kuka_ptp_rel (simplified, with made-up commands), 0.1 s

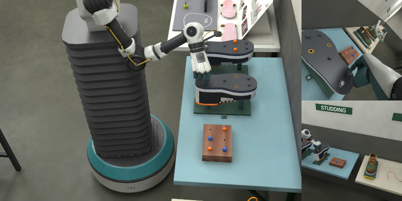R joints 16 1 104 -37 -107 63, 429 -333 185, 1 0 -100, 20 -98 0, 2, tips 15 34 123, 16 58 125, 7 45 63, -10 42 56, -22 41 51. Torso joints 441. Base. Camera 265 -1600 1338, -4 71 -70, 100 -2 -8

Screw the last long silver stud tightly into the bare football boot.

PTP_REL {A1 0.79, A2 -0.20, A3 -1.38, A4 -0.89, A5 -1.31, A6 2.64}
GRIP(0.0)
